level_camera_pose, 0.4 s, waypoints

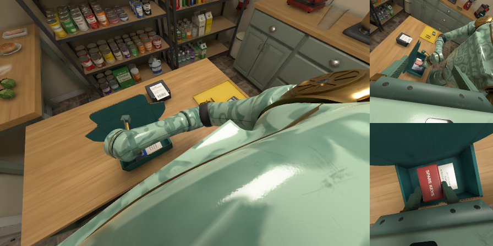R -203 506 178, -20 92 34, 87 1 49, 51. L -346 101 67, 66 59 47, 65 -13 -75, 110. Base. Camera 623, 0 88 48, 100 0 0
R449627295480592534587501549051 L414525267566559547565487425110 B500500500

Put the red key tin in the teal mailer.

R444627291479591536586500550040 L414525267566559546565486425110
